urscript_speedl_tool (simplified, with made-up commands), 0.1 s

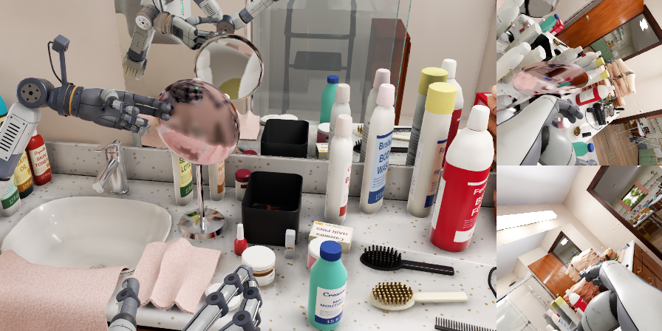R -60 321 348, 20 -6 98, 94 -26 -21, 96, tips 15 -12 123, 21 106 124, 4 106 125, -13 107 122, -28 104 102. L -188 364 865, 81 1 -59, -55 -36 -76, 66, tips 15 -6 124, 24 -86 125, 6 -89 125, -10 -40 66, -21 -39 60. Camera 716, 0 49 87, 100 0 0

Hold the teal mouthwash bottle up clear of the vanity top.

right: speedl(in_tool([0.000, 0.000, 0.000, 0.00, 0.00, 0.00]), a=5)
right: rq_move(0)
right: set_thumb([0.000, 0.000, 0.000])
right: set_index([0.000, 0.000, 0.000])
right: set_middle([0.000, 0.000, 0.000])
right: set_ring([0.000, 0.000, 0.000])
right: set_little([0.000, 0.000, 0.000])
left: speedl(in_tool([0.009, 0.008, 0.223, -0.20, -0.52, 0.37]), a=5)
left: rq_move(95)
left: set_thumb([-0.001, -0.020, 0.000])
left: set_index([0.000, 0.000, 0.000])
left: set_middle([0.000, -0.021, 0.000])
left: set_ring([0.000, 0.000, 0.000])
left: set_little([0.000, 0.000, 0.000])
